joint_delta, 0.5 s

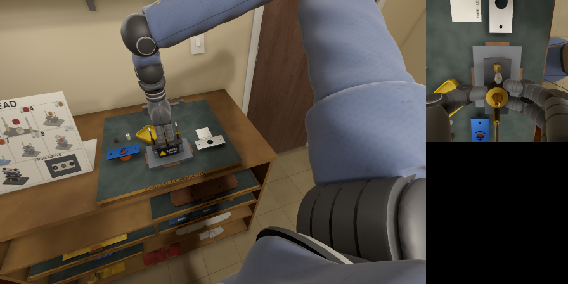R joints 122 40 -120 123 -70 15 8, 639 -200 103, -1 0 -100, -95 31 1, 25, tips 0 -26 158, 15 19 159, -15 23 160. Torso joints 628. Base. Camera 123 -54 587, 58 -41 -70, -57 -82 0

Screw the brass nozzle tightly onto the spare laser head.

R491501512500493492720484t500508496i500495497m500491496 T501 B500500500
